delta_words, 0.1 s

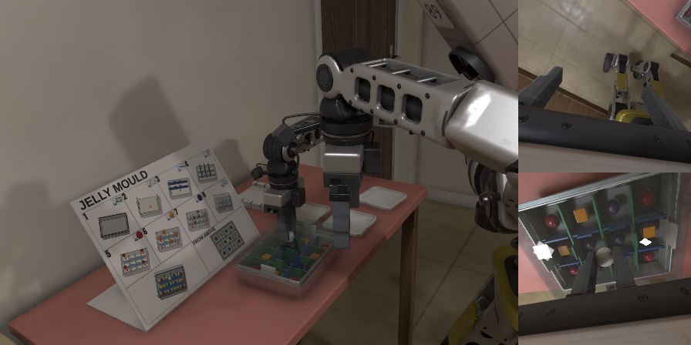R 21 555 968, 2 100 -2, 53 1 85, 23. L 99 331 605, 0 100 0, 29 0 96, 110. Base. Camera 647, -3 38 92, 100 8 0

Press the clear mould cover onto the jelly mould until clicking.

R right 1 down 2 near 3 tipaway 0 close 23 B500500500
